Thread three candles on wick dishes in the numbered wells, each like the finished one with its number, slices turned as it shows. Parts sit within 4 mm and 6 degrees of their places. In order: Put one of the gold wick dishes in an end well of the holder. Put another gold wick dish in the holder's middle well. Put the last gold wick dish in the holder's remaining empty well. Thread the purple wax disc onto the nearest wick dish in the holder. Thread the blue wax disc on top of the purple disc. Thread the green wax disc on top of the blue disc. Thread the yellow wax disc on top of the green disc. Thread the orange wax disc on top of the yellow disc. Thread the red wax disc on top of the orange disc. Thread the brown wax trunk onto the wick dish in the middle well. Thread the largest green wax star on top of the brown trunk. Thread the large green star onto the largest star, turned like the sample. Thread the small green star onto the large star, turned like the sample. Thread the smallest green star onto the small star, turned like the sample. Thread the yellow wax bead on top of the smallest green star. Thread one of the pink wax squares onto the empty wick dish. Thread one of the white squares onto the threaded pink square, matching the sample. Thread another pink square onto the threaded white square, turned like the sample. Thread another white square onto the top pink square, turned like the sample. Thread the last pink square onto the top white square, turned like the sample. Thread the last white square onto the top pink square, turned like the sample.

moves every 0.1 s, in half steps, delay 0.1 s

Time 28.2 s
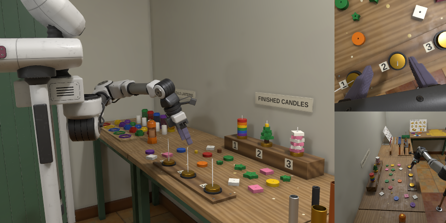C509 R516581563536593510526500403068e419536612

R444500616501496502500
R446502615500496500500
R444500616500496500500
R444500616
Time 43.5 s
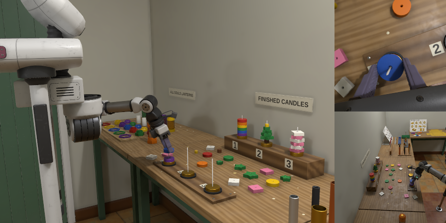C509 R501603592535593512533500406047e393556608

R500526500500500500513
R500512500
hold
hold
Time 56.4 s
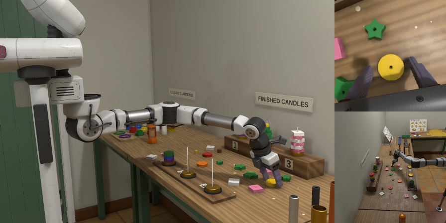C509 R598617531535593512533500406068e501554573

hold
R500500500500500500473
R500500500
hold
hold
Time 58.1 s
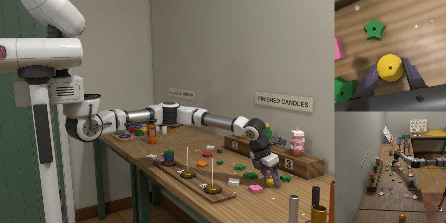C509 R598617531536593513533500406047e501554573

R472438519
R446432535
R423440550
R407452559
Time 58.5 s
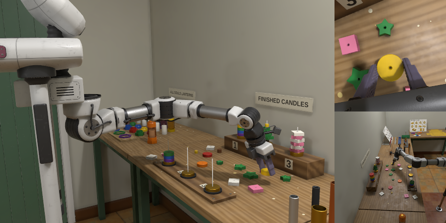C509 R589604536536592513533500406047e492546584

R399462564
R397464565
R397464565
R399462564
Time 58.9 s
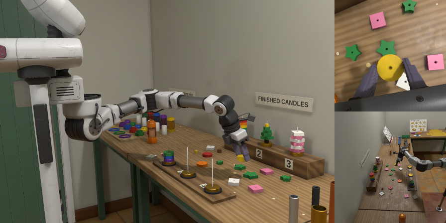C509 R568595550536592513533500406047e472540600

R399464564
R399464564
R398464567e380494538
R398466567e378500530
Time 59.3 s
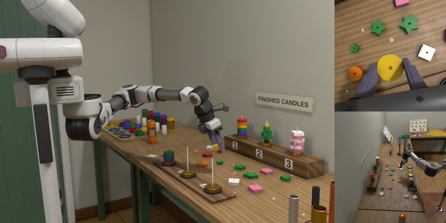C509 R546587564536592513533500406047e448537610

R397472565
R397476565
R400486563
R411492557
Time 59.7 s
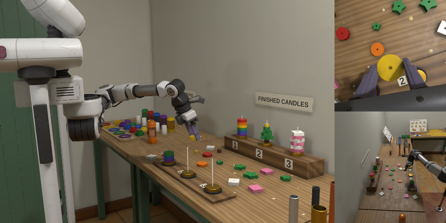C509 R524581578536592513533500406047e420538612

R431496544
R454500528
R478502514
hold
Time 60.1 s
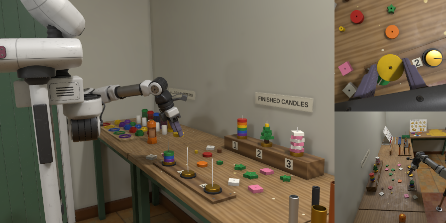C509 R511580586536593513533500406047e406541611

hold
hold
R482500509
R464502517
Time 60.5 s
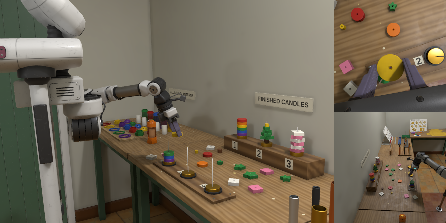C509 R509581587535593513533501406047e404541611

R457504522
R459506521
R472510515
R486512508
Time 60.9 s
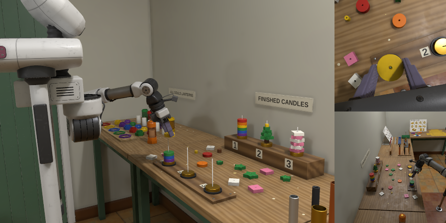C509 R501582591536593513533500406047e394545608

R497516502
R500522500
R500532500
R500542500
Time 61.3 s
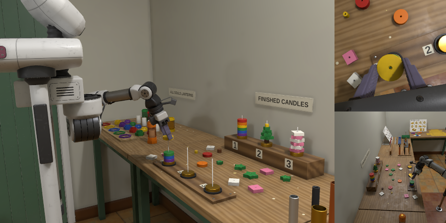C509 R500587592535593513533500406047e393547608

R500552500
R500556500
R500546500
R499528498500500500513
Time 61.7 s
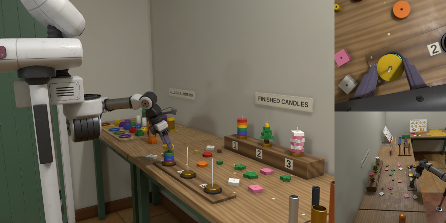C509 R500598592536593513533500406047e393553608

R499512498
hold
hold
R500500500
hold
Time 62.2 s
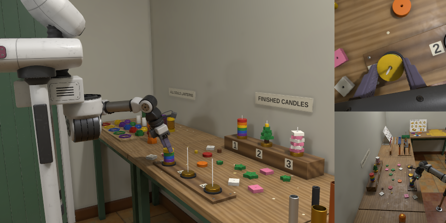C509 R500600591535593513533500406047e393554608

hold
hold
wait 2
R503480501500500500508
R512460500
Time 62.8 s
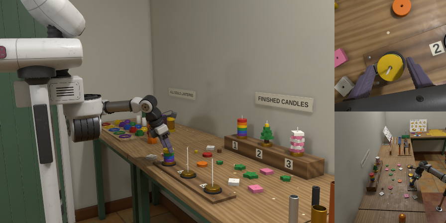C509 R500599591535593513533500406060e393553608

R541464498
R572484498
R597514497e604502525
R608538497
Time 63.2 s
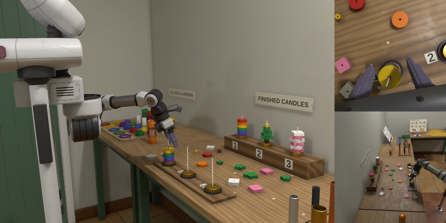C509 R511594591535593513533500406060e408550612

R607548498
R598548499
R574538499
R548526499
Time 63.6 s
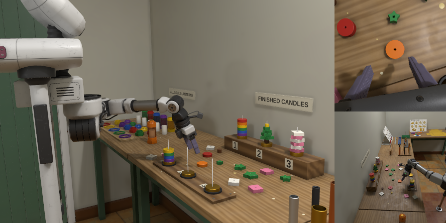C509 R533603591535593512533500406068e429553614

R522514501
R507504500
R500500500
hold
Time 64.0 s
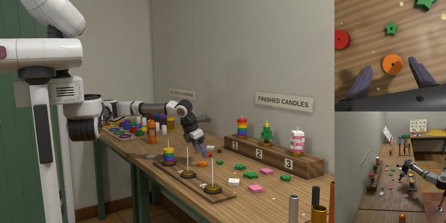C509 R538606591535593513533500406068e432554614

hold
hold
R500516500
R500532500
R500542500
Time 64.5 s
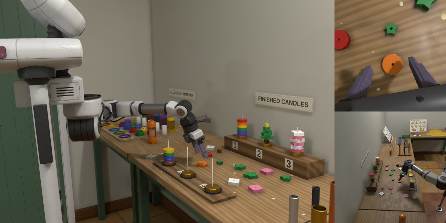C509 R538608591535593513533500406068e432556614

R500542500
R499534498
R500524500
R500512500
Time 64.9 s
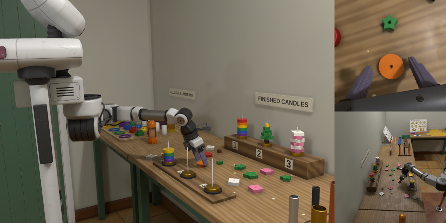C509 R538616590535593513533500406068e432560614

R500504500
hold
R500500500498500501473
hold
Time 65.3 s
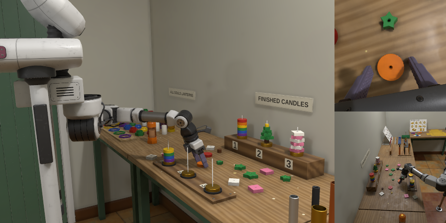C509 R538617591535593512533500406068e432560614

R500500500500500500500
hold
hold
hold
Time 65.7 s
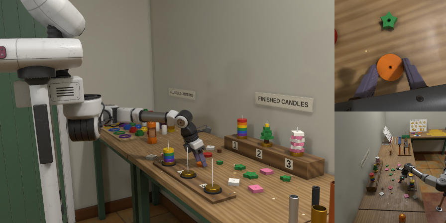C509 R538617591535593512533500406046e432560614

hold
R500500500500500500494
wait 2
R500478500
R496454500
R480426503
R464408503
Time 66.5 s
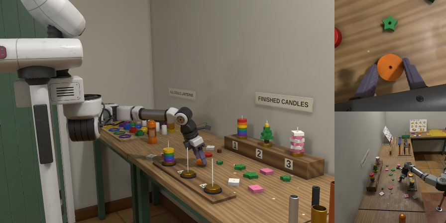C509 R537611591535593512533500406046e430555614

R444400504
R428404504
R421414506
R423428505e428478490
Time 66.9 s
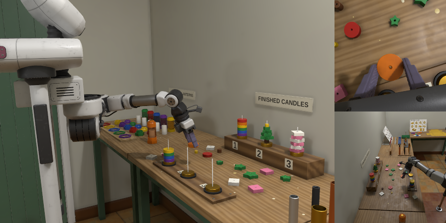C509 R524590592536593513533500406046e416545613

R437452504
R455476504
R478492502
hold
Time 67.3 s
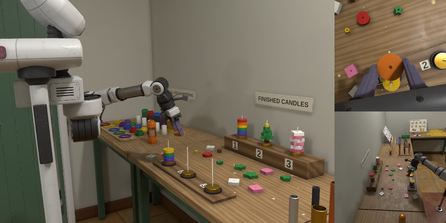C509 R512581592535593512533500406046e407544611

hold
hold
R480500498
R460502496
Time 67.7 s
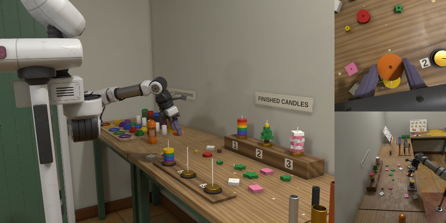C509 R510581592535593512533500406046e405544611

R451504497
R454508498
R468510498
R485512498
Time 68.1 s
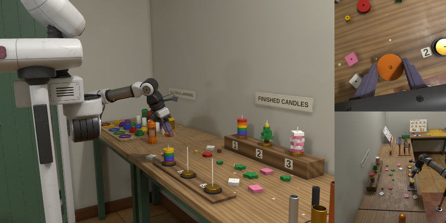C509 R501582591535593512533500406046e395547608

R495516499
R498520501
R500528500
R500534500
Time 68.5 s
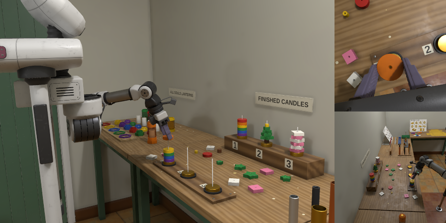C509 R500587591535593512533500406046e394549608

R500540500
R500542500
R500534500
R500522500500500500513
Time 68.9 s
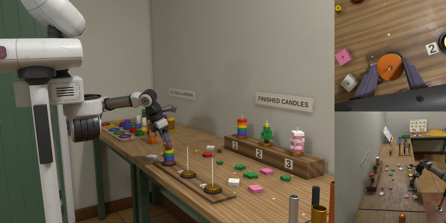C509 R500595591535593512533500406046e393553608

hold
hold
hold
hold
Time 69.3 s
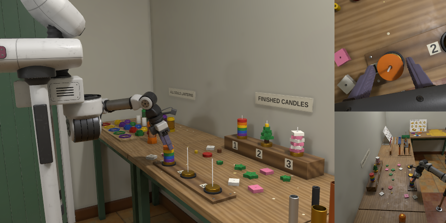C509 R500596591535593512533500406059e393554608

hold
R503482501
R509464506500500500509
R531464523
R557474540
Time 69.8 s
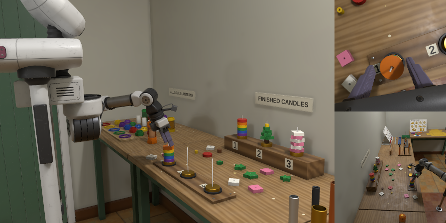C509 R503590594535593512533500406059e396551609

R577494554
R589514561
R591530564
R591540564
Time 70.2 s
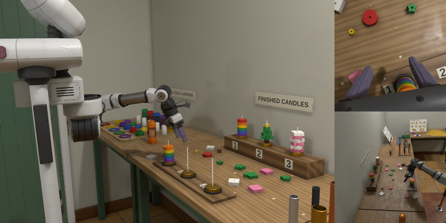C509 R521592606535593512533500406068e412550613

R590544562
R586546560
R579544557
R571540551
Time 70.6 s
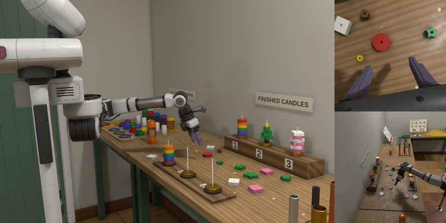C509 R538600618535593512533500406068e425553614

R554530539
R534520526
R517508513
hold
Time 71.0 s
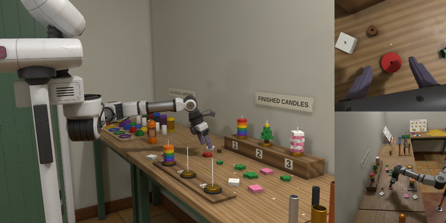C509 R548606625535593512533500406068e437557613

hold
hold
R500516500
R503532501
R503542501
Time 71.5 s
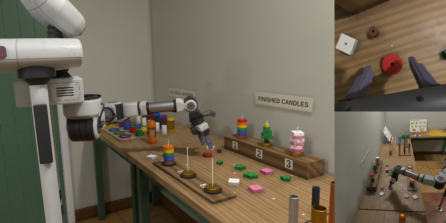C509 R548607625535593512533500406068e437557613

R502542499
R499536498
R500526500
R500512500
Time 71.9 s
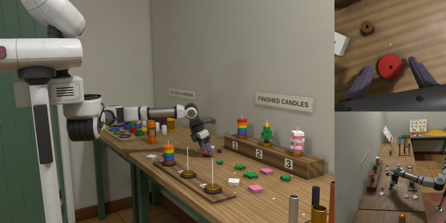C509 R548616625535593512533500406068e437562613

hold
hold
R500500500500500500472
hold
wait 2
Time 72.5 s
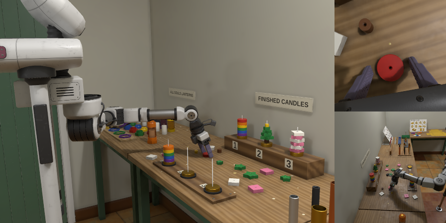C509 R549617625535593513533500406068e437562613

hold
hold
hold
hold
R500500500500500500493
R500500500500500500504
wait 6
R500478500e496496500
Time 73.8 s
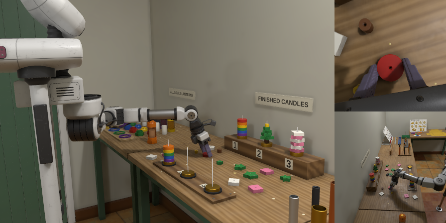C509 R549617625535593513533500406047e437562613

R493452497e497484502
R473426483
R451412466
R429416449
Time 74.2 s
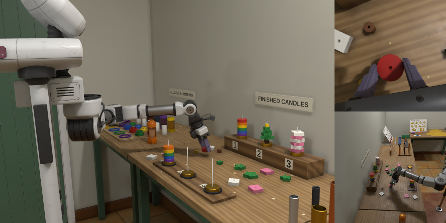C509 R545605623535593513533500406047e432556614

R415424442
R409428436
R408432434
R409444436
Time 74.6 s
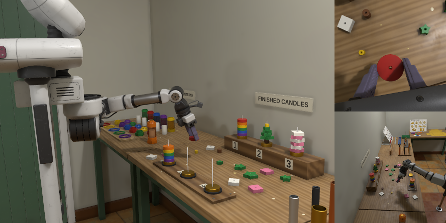C509 R527589610536592513533501406047e415548613

R413458438
R430474451
R452490468
R476498484
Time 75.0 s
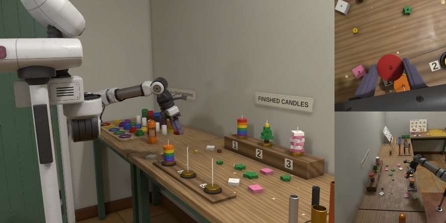C509 R510581598535593513533500406047e402545610

hold
hold
hold
R487502489
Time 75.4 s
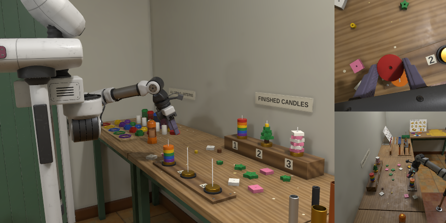C509 R508581597535593512533500406047e401545610

R471502480
R465504477
R468506478
R479510485
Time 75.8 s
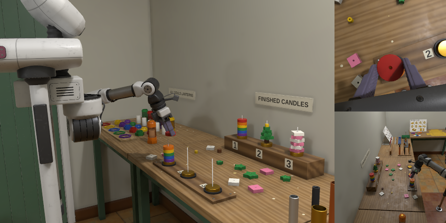C509 R502582592535593513533500406047e395546608

R490512492
R496516498
R500522500
R500532500
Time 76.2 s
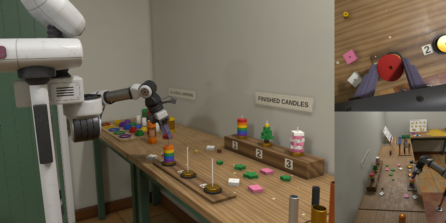C509 R500585591535593512533500406047e394548608

R500538500e498530501
R500534500e498528501
R500524500500500500513e496516500
R500512500e497502499
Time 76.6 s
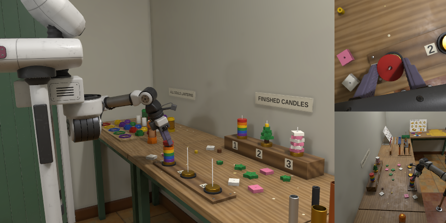C509 R500592591535593512533500406047e394553608

hold
hold
hold
hold
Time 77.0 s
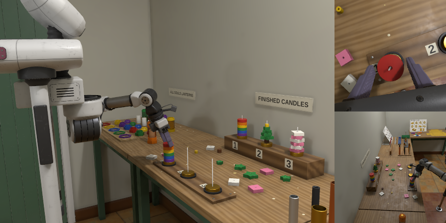C509 R500593591535593512533500406060e394552608

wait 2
R504482502
R512464509500500500482
R541462529500498500500
R571474551
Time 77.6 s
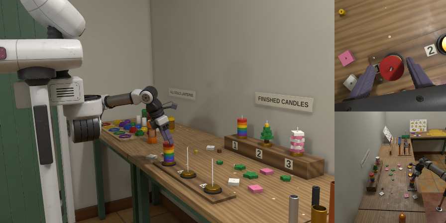C509 R503588593535593512533500406060e398549609

R592494566500496500500
R598510572502494499500
R598524572502492499500
R598532572502492499500
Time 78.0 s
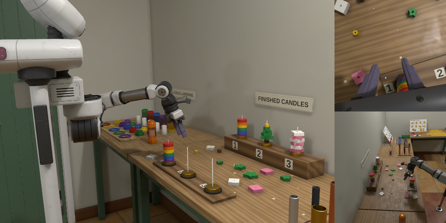C509 R522587607534593513537500407042e416548613

R598540572502492499500
R597544570502494499500
R597544570501494497500
R595544571501494497500
